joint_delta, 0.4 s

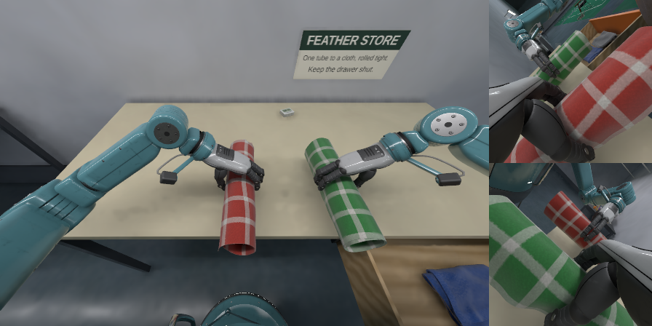R joints 66 71 -54 113 117 -69 -58, 424 -238 903, 0 15 -99, 0 99 15, 70, tips 15 0 124, 21 85 125, 4 85 126. L joints 66 30 -53 115 82 -74 -20, 424 13 903, 0 -14 -99, 1 99 -14, 69, tips 15 -5 124, 21 -89 125, 4 -90 125. Torso joints 218. Base. Head 0 49. Camera 185 1 1268, 66 0 -75, 0 -100 0

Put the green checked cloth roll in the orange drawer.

R501499500501499500502485t500517501i500490499m500494499 L500501501501501500500485t501484500i500509500m500506499 B486490501
